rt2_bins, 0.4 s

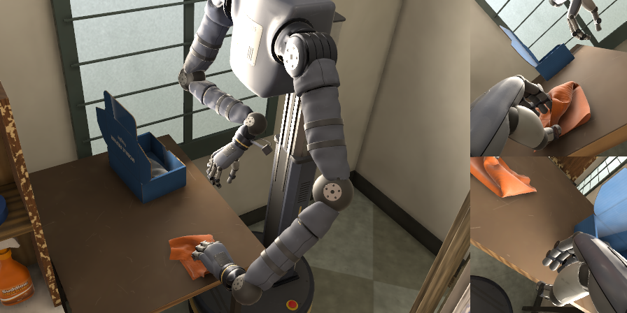R 178 27 60, 2 -4 -100, 99 12 2, 26, tips 15 26 124, 21 67 125, 4 68 125, -12 67 122, -28 70 109. L 338 295 31, 9 -54 -84, -8 84 -54, 27, tips 15 -26 124, 21 -68 125, 4 -68 125, -12 -67 121, -28 -68 109. Base. Camera 711 1093 1086, -37 -70 -61, -90 42 7

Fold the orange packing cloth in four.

0 128 128 128 128 128 128 186 128 128 128 128 128 128 128 128 128 128 128 128 128 128 128 127 131 130 128 128 128 183 128 128 128 128 128 128 128 128 128 128 128 128 128 128 128 128 128 128
